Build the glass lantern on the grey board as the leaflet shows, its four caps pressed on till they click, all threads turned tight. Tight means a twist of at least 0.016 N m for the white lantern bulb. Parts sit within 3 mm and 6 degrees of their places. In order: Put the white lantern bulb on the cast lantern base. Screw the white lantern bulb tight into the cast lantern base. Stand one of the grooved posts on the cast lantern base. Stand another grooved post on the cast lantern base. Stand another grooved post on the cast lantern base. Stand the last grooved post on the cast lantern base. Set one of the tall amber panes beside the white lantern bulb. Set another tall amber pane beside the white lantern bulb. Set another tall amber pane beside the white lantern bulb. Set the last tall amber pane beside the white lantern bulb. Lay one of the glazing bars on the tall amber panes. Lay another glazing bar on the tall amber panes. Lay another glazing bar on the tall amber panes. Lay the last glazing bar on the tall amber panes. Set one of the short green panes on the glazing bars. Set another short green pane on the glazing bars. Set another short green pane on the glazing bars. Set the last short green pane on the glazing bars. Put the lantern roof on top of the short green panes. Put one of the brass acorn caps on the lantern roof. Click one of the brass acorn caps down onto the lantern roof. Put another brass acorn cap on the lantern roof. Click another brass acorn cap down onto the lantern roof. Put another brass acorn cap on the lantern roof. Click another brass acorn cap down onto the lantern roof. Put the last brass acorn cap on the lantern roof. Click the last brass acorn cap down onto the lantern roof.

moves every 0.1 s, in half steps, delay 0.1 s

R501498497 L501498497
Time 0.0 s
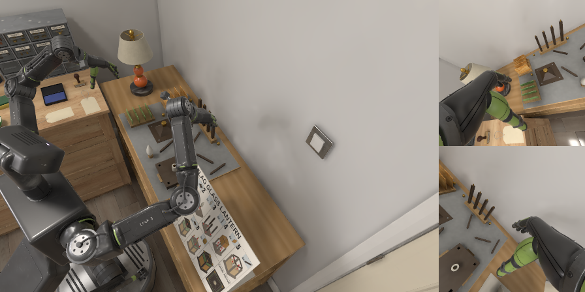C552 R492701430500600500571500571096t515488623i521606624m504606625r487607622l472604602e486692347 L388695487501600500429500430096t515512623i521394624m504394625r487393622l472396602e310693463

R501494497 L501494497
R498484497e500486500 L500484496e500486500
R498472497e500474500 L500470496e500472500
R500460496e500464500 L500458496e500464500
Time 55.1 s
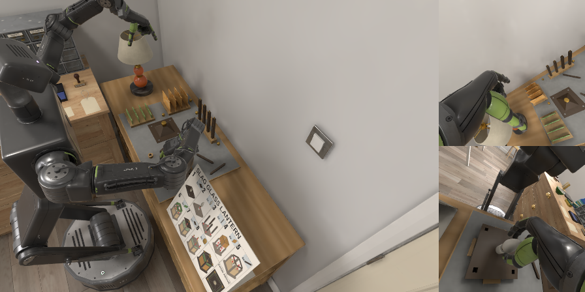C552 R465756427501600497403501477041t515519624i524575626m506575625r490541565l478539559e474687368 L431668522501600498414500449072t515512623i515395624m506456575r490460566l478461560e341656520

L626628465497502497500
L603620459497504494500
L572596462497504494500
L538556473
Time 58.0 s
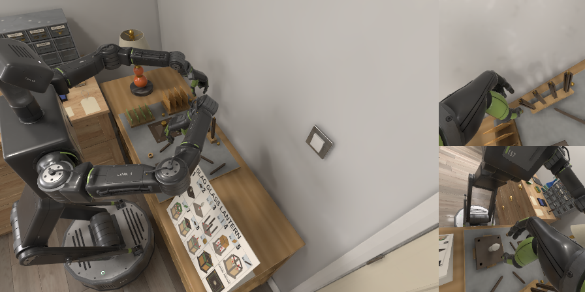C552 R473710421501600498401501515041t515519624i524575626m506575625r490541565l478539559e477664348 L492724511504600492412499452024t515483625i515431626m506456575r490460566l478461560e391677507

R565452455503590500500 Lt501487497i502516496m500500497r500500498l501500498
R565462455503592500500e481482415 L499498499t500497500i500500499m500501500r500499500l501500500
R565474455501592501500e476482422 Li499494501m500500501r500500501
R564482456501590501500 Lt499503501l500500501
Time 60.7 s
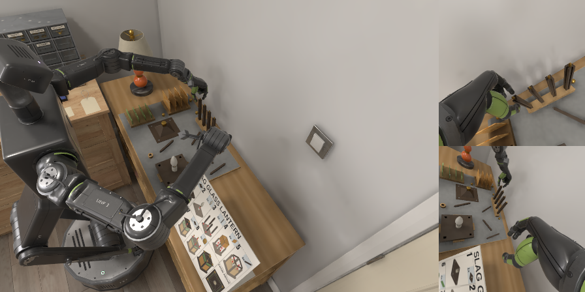C552 R508696399500600501518499598041t515519624i524575626m506575625r490541565l478539559e466658311 L492734511505600491413500451014t515473624i515433626m506456575r490460566l479461560e391682507

L496524499
hold
L497502500
hold
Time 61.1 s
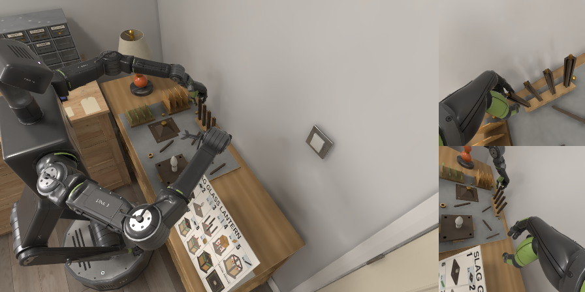C552 R508696399500600501518499598041t515519624i524575626m506575625r490541565l478539559e466658311 L492741511505600491413500451014t515473624i515433626m506456575r490460566l479461560e391685506

hold
Lt500494500i500506500
hold
Li501506500
Lt500495500i501507500
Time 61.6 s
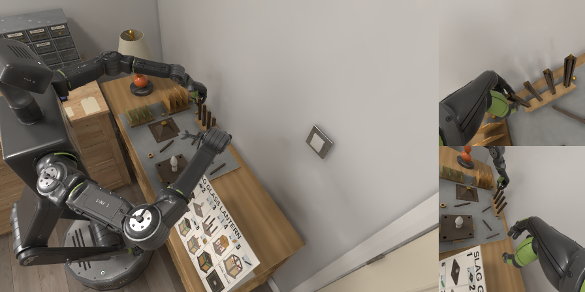C552 R508696399500600501518499598041t515519624i524575626m506575625r490541565l478539559e466658311 L492741511505600491413500451008t515469624i515437626m506456575r490460566l479461560e391685506

Lt500496500i501506500
Lt500498500i500503500
Lt501491497i502510496m500500498r500499499l500500499
Lt502482493i503519492m500500497r500500497l500500497
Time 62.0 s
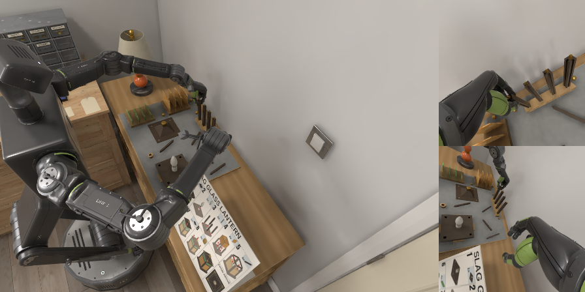C552 R508696399500600501518499598041t515519624i524575626m506575625r490541565l478539559e466658311 L492741511505600491413500451003t515467625i516442626m506456575r490460566l479461560e391685506

R499498501 Lt502485494i503515493m500500497l501500497
Lt501489496i502510496m500500497r500500497
L497496500m500500497r500500497l501499497
Lm500500497r500500497
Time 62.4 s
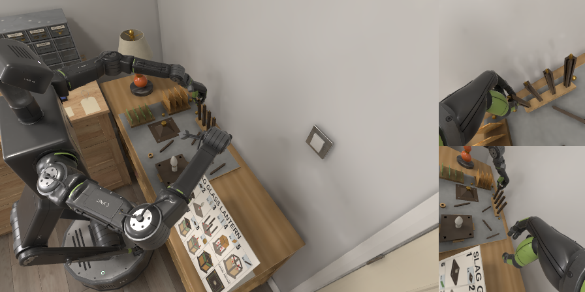C552 R508696399500600501518499598041t515519624i524575626m506575625r490541566l478539559e467658311 L492741511505600491413500451000t515465624i517444625m506456571r490460563l479461557e391685506

Lm500500497r500500497
Lm500500497r500500497l500500498
hold
Lm500500497r500499497l500500498
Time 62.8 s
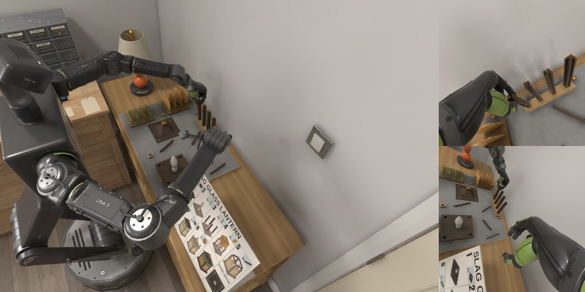C552 R508696399500600501518499598041t515519624i524575626m506575625r490541566l478539559e467658311 L492741511505600491413500451001t515465624i517443625m506456567r490460559l479460554e391685506

hold
hold
Lt502489497m500499498r499499499l500499499
hold
hold
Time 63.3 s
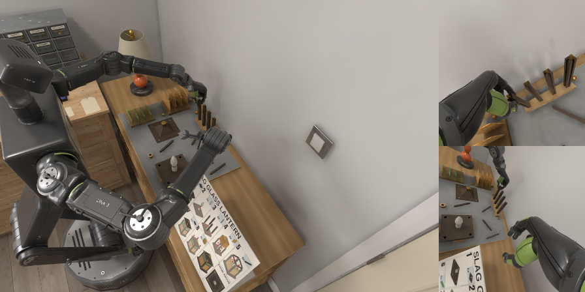C552 R508696399500600501518499598041t515519624i524575626m506575625r490541565l478539559e467658311 L492741511505600491413500451002t515466624i517442625m506455564r490459557l479460552e391685506

Lm500500499r500498499l500499499
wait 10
Lt503488496
hold
hold
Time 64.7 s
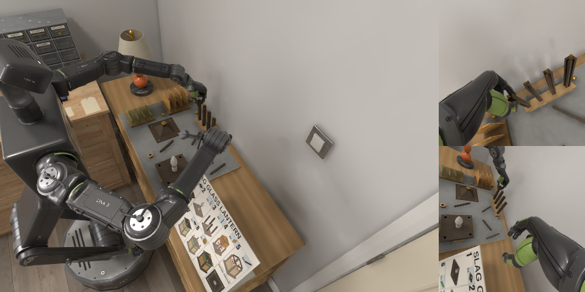C552 R508696399500600501518499598041t515519624i524575626m506575625r490541566l478539559e467658311 L492741511505600491413500451003t515466624i517442625m506455563r490457556l478458551e391685506

Ll501502502
hold
hold
Ll502502502
Lt501488496
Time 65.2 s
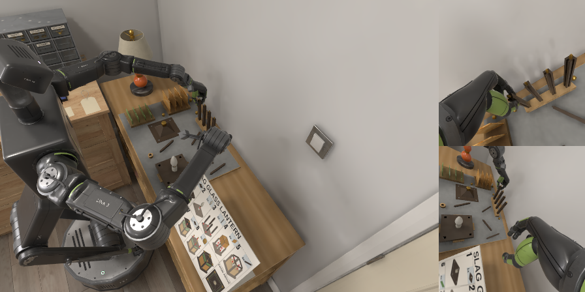C552 R508696399500600501518499598041t515519624i524575626m506575625r490541565l478539559e467658311 L492741511505600491413500451002t516466624i517442625m506455563r490457556l479460552e391685506

hold
hold
hold
hold
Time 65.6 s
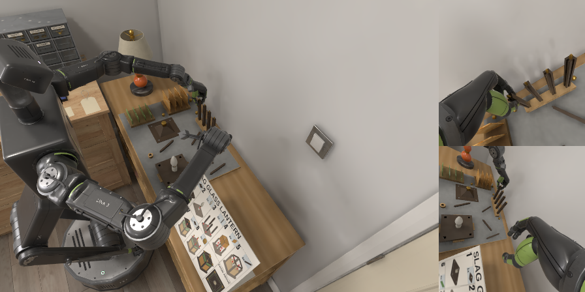C552 R508696399500600501518499598041t515519624i524575626m506575625r490541565l478539559e467658311 L492741511505600491413500451002t516466624i517442625m506455563r490457556l480462554e391685506

L497480500
L496462499500502500500
L493446493500508500500
L487442484501516499500
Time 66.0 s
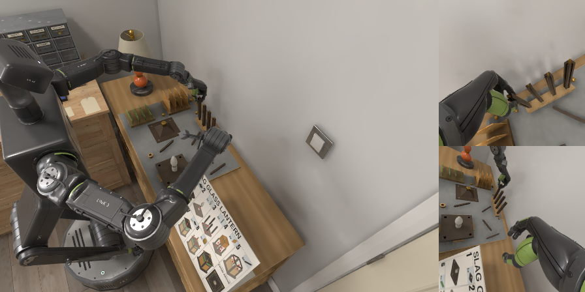C552 R508696399500600501518499598041t515519624i524575626m506575625r490541565l478539559e467658311 L491736510505600492412500452002t516466624i517442625m506455563r490457556l480462554e390683507

L482450473501532499500
L475466460503546500500
L466476443504562499500e474494517
L459482431504576499500
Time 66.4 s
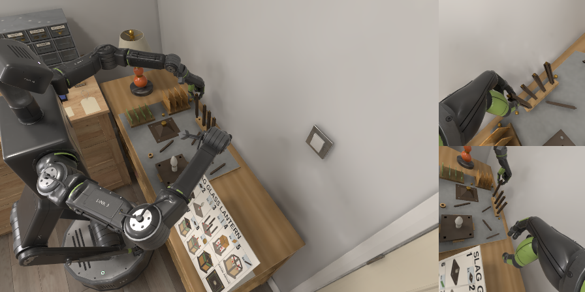C552 R508696399500600501518499598041t515519624i524575626m506575625r490541565l478539559e466658311 L487726503503600493402502479002t516466624i517442625m506455563r490457556l480462554e386680510

L454486425504586499500
L451492419504592499500
L449494415503594500500
L449494412501596501500
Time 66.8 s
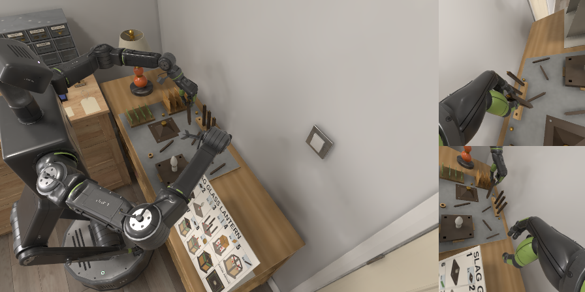C552 R508696399500600501518499598041t515519624i524575626m506575625r490541565l478539559e467658311 L477724486501600496410503543002t516466624i517442625m506455563r490457556l480462554e381681513

L452496412501596501500
L452498412503596503500e544508471
L451498414501594504500e552498465
L449496412500594506500e557498458
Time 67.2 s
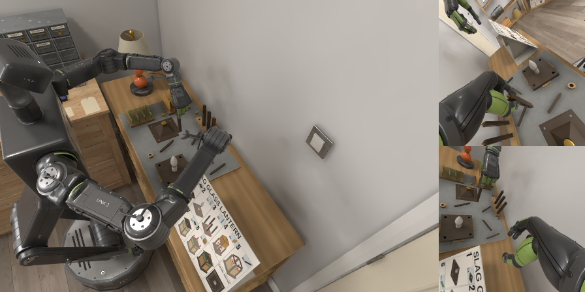C552 R508696399500600501518499598041t515519624i524575626m506575625r490541565l478539559e467658311 L467724468499600499461500592002t516466624i517442625m506455563r490457556l480462554e387685509

L449498415500594506500e561500451
L449500415501596507500e565500441
L449502415501594507500e563504435
L452502418500590508500e561496431
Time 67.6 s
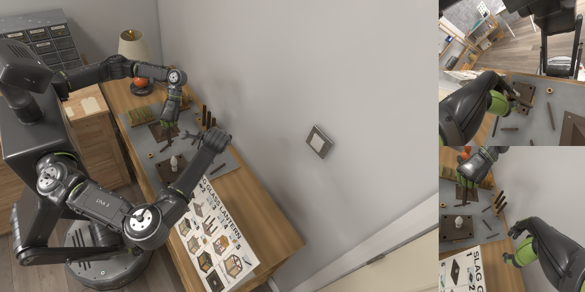C552 R508696399500600501518499598041t515519624i524575626m506575625r490541565l478539559e467658311 L457724451497600501523499597002t516466624i517442625m506455563r490457556l480462554e399684499

L456506428499580507500e555480437
L464510440500566506500e544466445
L472516455500550506500e528482455
L479524467499536504500e520506463
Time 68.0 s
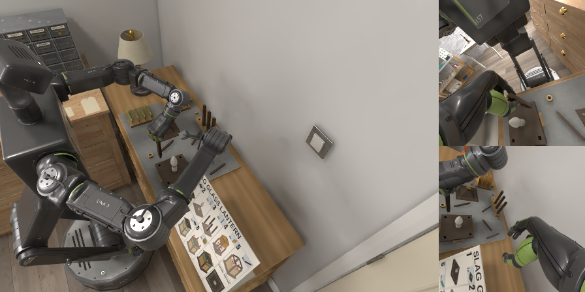C552 R508696399500600501518499598041t515519624i524575626m506575625r490541565l478539559e467658311 L448726434494600505578502563002t516466624i517442625m506455563r490457556l480462554e410680487

L486530483500522503500e514514475
L493528493500510500500
L496514499
hold
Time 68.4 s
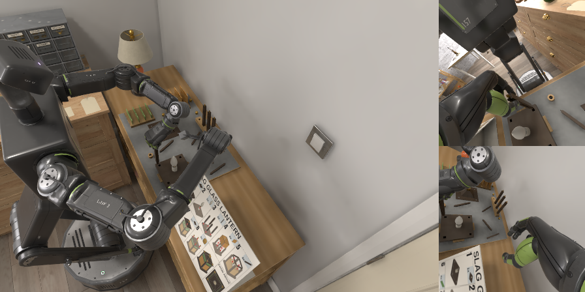C552 R508696399500600501518499598041t515519624i524575626m506575625r490541565l478539559e467658311 L446733430493600505586503551002t516466624i517442625m506455563r490457556l480462554e413682481

hold
hold
hold
hold
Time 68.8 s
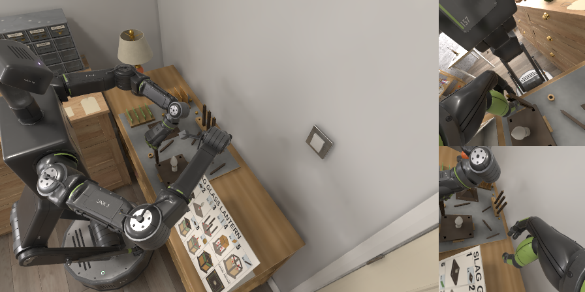C552 R508696399500600501518499598041t515519624i524575626m506575625r490541565l478539559e467658311 L446733430494600505586503551002t516466624i517442625m506455563r490457556l480462554e413683481

hold
L499496501500502500500
L501496501500504500500
L503498500500506500500
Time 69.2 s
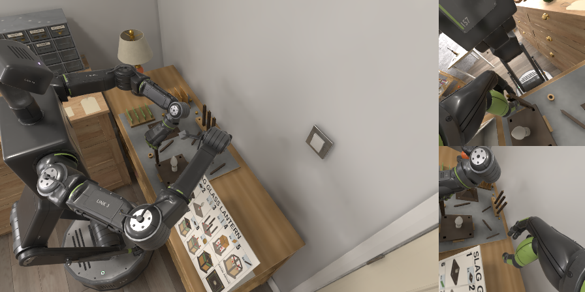C552 R508696399500600501518499598041t515519624i524575626m506575625r490541565l478539559e467658311 L446733431494600505586503551002t516466624i517442625m506455563r490457556l480462554e413683481

L501498501500506500500e504492490
L501502501500504500500e509482489
L501504501500504500500
hold
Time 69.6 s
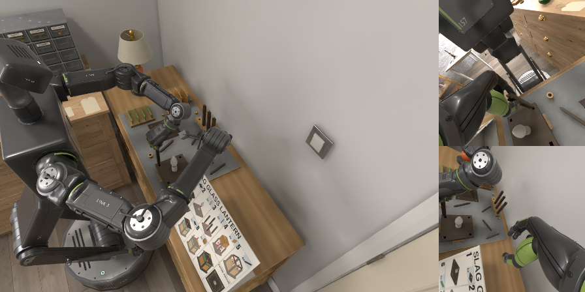C552 R508696399500600501518499598041t515519624i524575626m506575625r490541566l478539559e467658311 L447733431494600505588503547002t516466624i517442625m506455563r490457556l480462554e414680479

hold
hold
L499498501
hold
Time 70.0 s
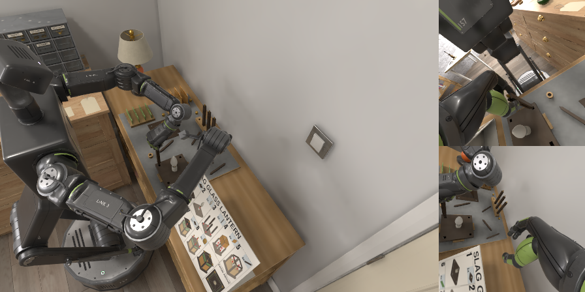C552 R508696399500600501518499598041t515519624i524575626m506575625r490541565l478539559e467658311 L447734431493600505589503546002t516466624i517442625m506455563r490457556l480462554e414680479

hold
hold
hold
L496502501
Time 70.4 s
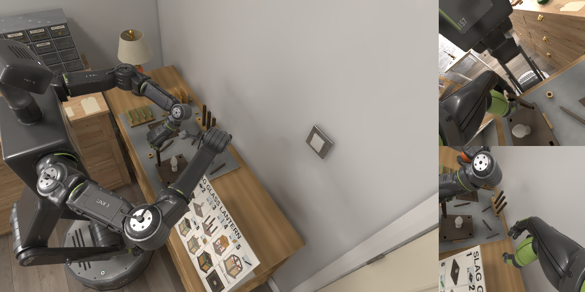C552 R508696399500600501518499598041t515519624i524575626m506575625r490541565l478539559e467658311 L447734431493600505589503546002t516466624i517442625m506455563r490457556l480462554e414680479

L497506503500500497500
L499506501
L499504501
hold
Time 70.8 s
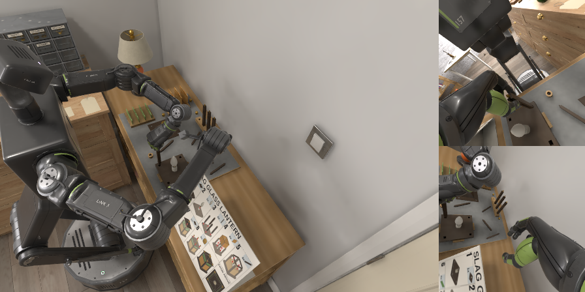C552 R508696399500600501518499598041t515519624i524575626m506575625r490541565l478539559e467658311 L448735431495600505589502546002t516466624i517442625m506455563r490457556l480462554e414681479

L496502501
L496502501
L496502501
L499502501
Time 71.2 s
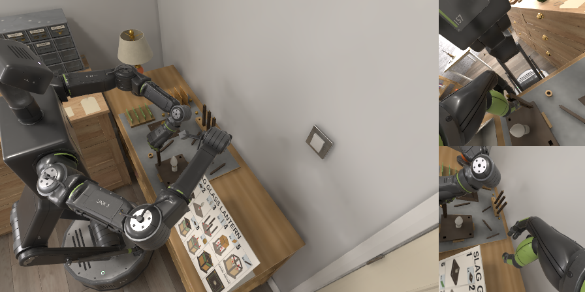C552 R508696399500600501518499598041t515519624i524575626m506575625r490541565l478539559e467658311 L448736431495600505589502546002t516466624i517442625m506455563r490457556l480462554e414682479

L499504501
L497506500
L496508501
L497496500
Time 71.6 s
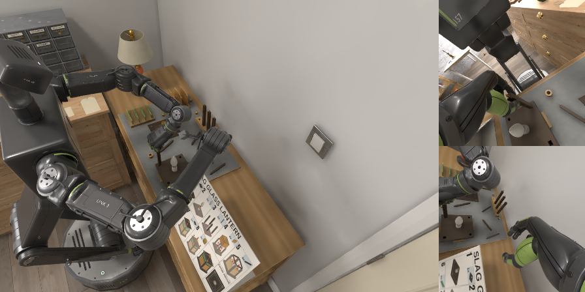C552 R508696399500600501518499598041t515519624i524575626m506575625r490541565l478539559e467658311 L448737431495600505589502546002t516466624i517442625m506455563r490457556l480462554e414682479

L499496501
hold
hold
hold
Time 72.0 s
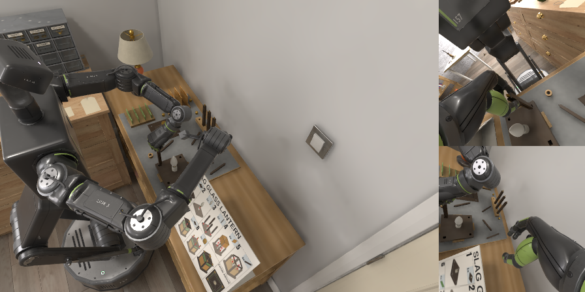C552 R508696399500600501518499598041t515519624i524575626m506575625r490541565l478539559e467658311 L448737431494600505589502546002t516466624i517442625m506455563r490457556l480462554e414682479

hold
L496492501
L496488501
L497484500
L497482500
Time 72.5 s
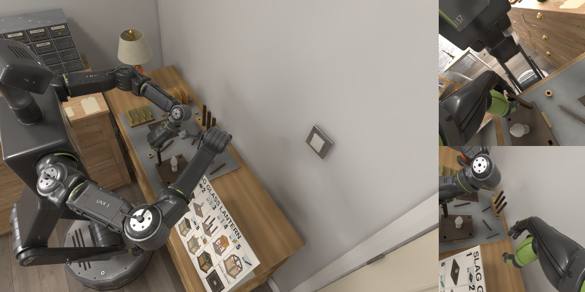C552 R508696399500600501518499598041t515519624i524575626m506575625r490541566l478539559e467658311 L448735431495600505589502546002t516466624i517442625m506455563r490457556l480462554e414682479

L497486500
hold
hold
L496502501
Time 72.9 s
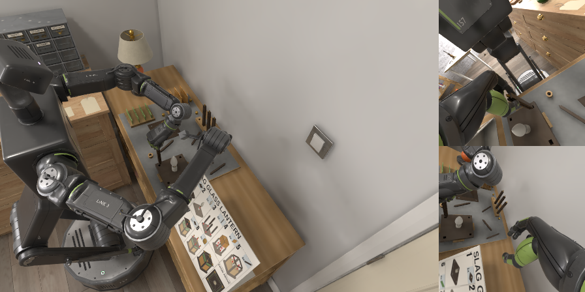C552 R508696399500600501518499598041t515519624i524575626m506575625r490541565l478539559e467658311 L448734431495600505589502546002t516466624i517442625m506455563r490457556l480462554e414681479

hold
L497500500
hold
hold
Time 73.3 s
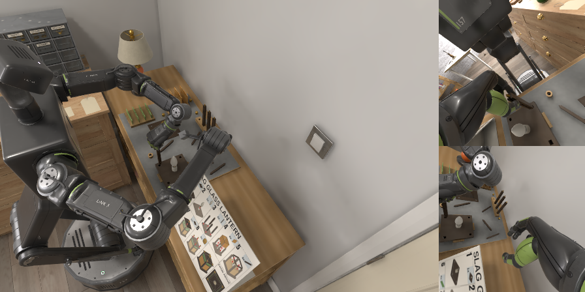C552 R508696399500600501518499598041t515519624i524575626m506575625r490541566l478539559e467658311 L448734431495600505589502546002t516466624i517442625m506455563r490457556l480462554e414681479

hold
L496498501
hold
hold
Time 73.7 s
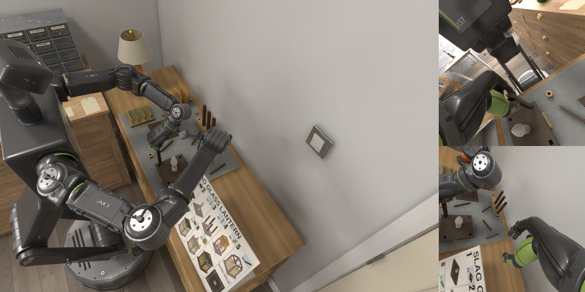C552 R508696399500600501518499598041t515519624i524575626m506575625r490541566l478539559e467658311 L448734431495600505589502546002t516466624i517442625m506455563r490457556l480462554e414681479

hold
hold
L494496500
L493496499500502500500
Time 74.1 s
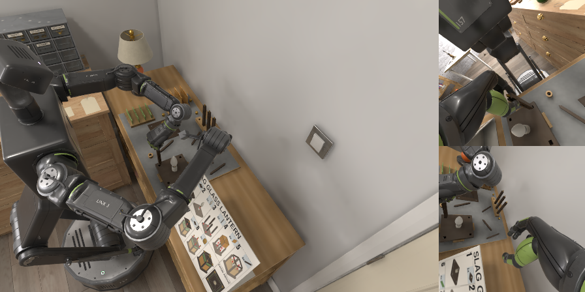C552 R508696399500600501518499598041t515519624i524575626m506575625r490541565l478539559e467658311 L448734431495600505589502546002t516466624i517442625m506455563r490457556l480462554e414681479

hold
L496496499
L494498500
L494498500
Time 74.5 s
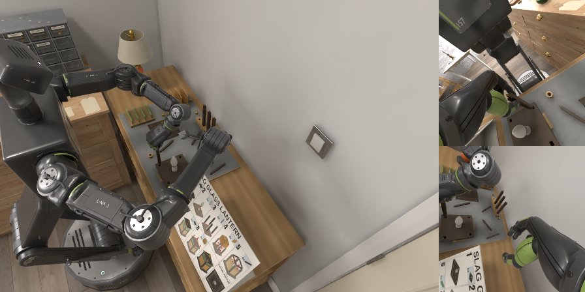C552 R508696399500600501518499598041t515519624i524575626m506575625r490541565l478539559e467658311 L447734431495600505589502545002t516466624i517442625m506455563r490457556l480462554e414681479

hold
hold
hold
hold
L497498500
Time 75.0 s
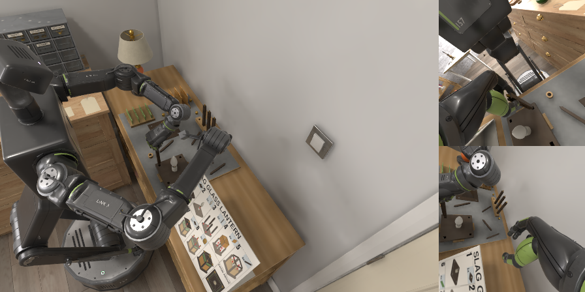C552 R508696399500600501518499598041t515519624i524575626m506575625r490541566l478539559e467658311 L447734431494600505589502545002t516466624i517442625m506455563r490457556l480462554e414681480

L497500500
L497504500
L496504501
L496504501
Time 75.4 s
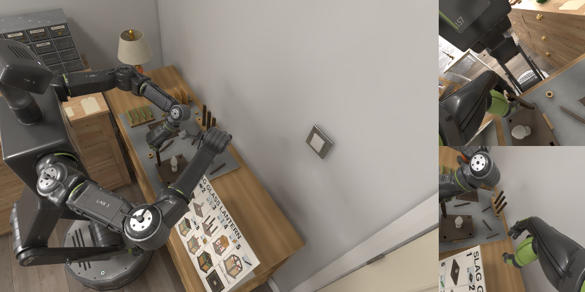C552 R508696399500600501518499598041t515519624i524575626m506575625r490541565l478539559e467658311 L447735430494600505589503545002t516466624i517442625m506455563r490457556l480462554e414682479

hold
L497502500
L497502500
L497502500
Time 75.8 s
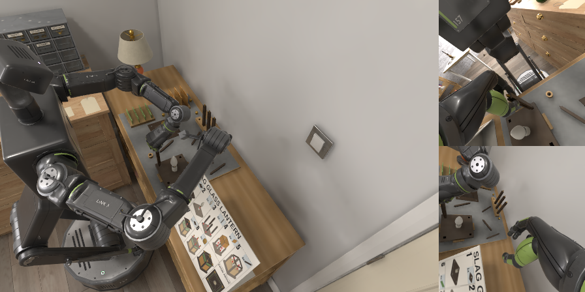C552 R508696399500600501518499598041t515519624i524575626m506575625r490541566l478539559e467658311 L447736431494600505589503545002t516466624i517442625m506455563r490457556l480462554e414682479

L499502501
L497502503
L496504501
L496506501
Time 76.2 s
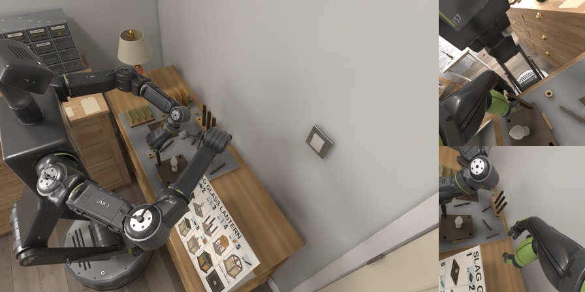C552 R508696399500600501518499598041t515519624i524575626m506575625r490541565l478539559e467658311 L447737431494600505589502545002t516466624i517442625m506455563r490457556l480462554e414683479

L497508500
L497508500
L497506500
L497506500
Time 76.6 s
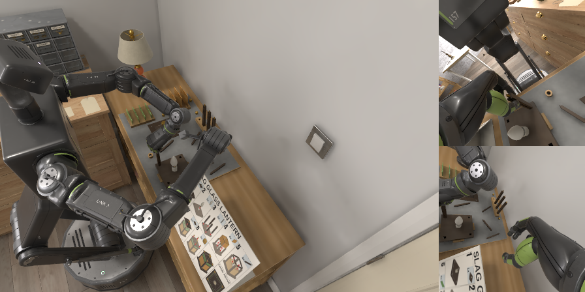C552 R508696399500600501518499598041t515519624i524575626m506575625r490541565l478539559e467658311 L447739431494600505589503545002t516466624i517442625m506455563r490457556l480462554e414684479

L496506501
L496504501
hold
hold
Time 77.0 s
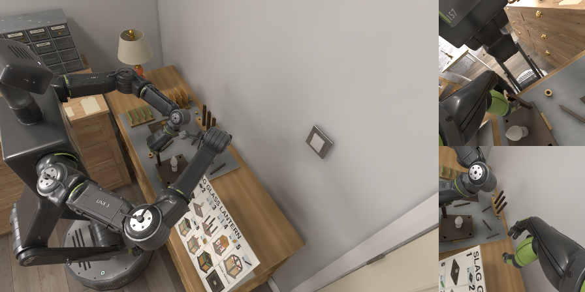C552 R508696399500600501518499598041t515519624i524575626m506575625r490541566l478539559e467658311 L447741431495600505589502545003t516466624i517442625m506455563r490457556l479462554e414685479

L497500500t501491497i501509497l500500501
Lt500497499i500503499l500500501
Lt500501500i500499500l501500500
Lt500503500i500497500l501500500
Lt500505500i500495500
Lt500506500i499493500m500501505r500502503l500500503
Lt500503501i499495500m500501504r500503504
Lm500501508r500502507
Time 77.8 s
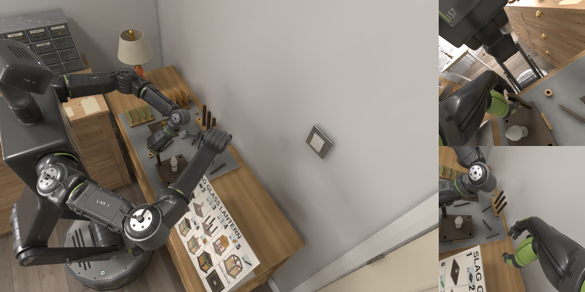C552 R508696399500600501518499598041t515519624i524575626m506575625r490541566l478539559e467658311 L447741431494600505589502545010t516471624i516437625m506455564r490457557l479462554e414685479

Lm500500504l500500501
Lm500499504r500500504l500500501
Lm500500502l500500501
Lt499500500m500500502r500500502
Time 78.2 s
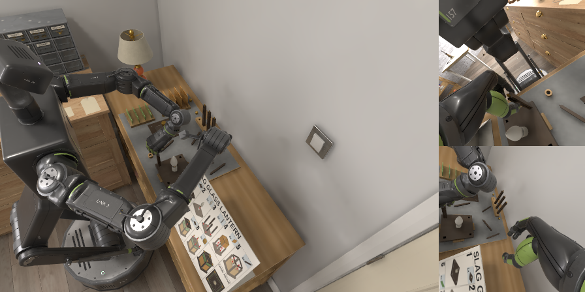C552 R508696399500600501518499598041t515519624i524575626m506575625r490541565l478539559e467658311 L447741431494600505589502545012t516472625i516434625m507456571r490460564l479462557e414685479

Lm500500502r500500502l500499501
L499494501t499501500i499499500m500500502
L499480501t500501500l500499501e501486499
L497462500m500500501e501476501
L496440501e503466503
